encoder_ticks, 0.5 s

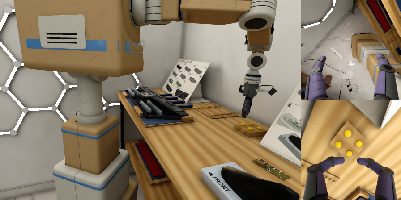R joints 97 92 -120 84 -67 2 -80, 215 -630 67, 0 0 -100, -96 29 0, 28, tips 0 -23 130, 0 22 131. L joints 112 40 -115 142 -70 2 -81, 255 255 171, 0 0 -100, 0 -100 0, 126, tips 0 75 146, 0 -74 147. Torso joints 611. Base. Camera -586 -478 328, 91 32 -27, 34 -94 3
3147,3096,687,3008,1289,2070,1136,28,0,-23,130,0,22,131,3326,2500,737,3663,1249,2072,1124,126,0,75,146,0,-74,147,611,0,0,2048

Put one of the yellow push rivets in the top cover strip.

3124,3085,667,3005,1332,2073,1146,28,0,-23,130,0,22,130,3326,2500,737,3664,1249,2072,1125,126,0,75,146,0,-74,147,611,0,0,2048
